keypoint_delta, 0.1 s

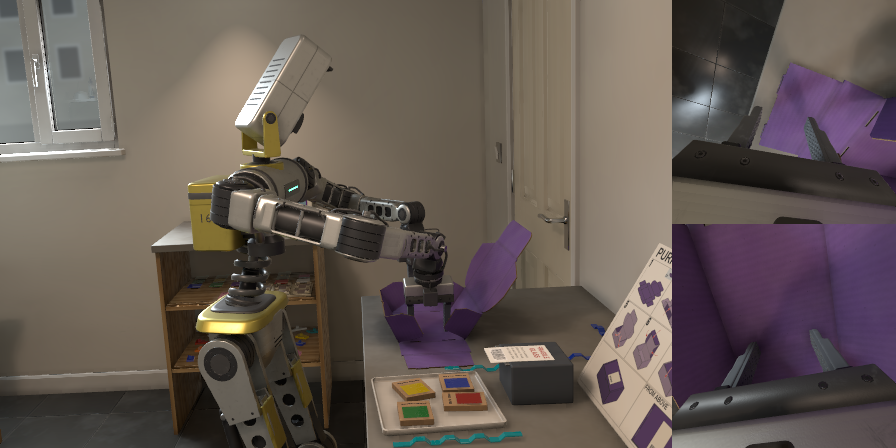R 189 549 1626, 0 98 21, 100 0 -1, 70. L 189 536 1922, 1 100 -8, 14 -8 -99, 60. Base. Camera 565, -1 18 98, 100 6 0

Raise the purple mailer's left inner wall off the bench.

R499514499500500500500500500 L504503500499500500499500500 B500500500
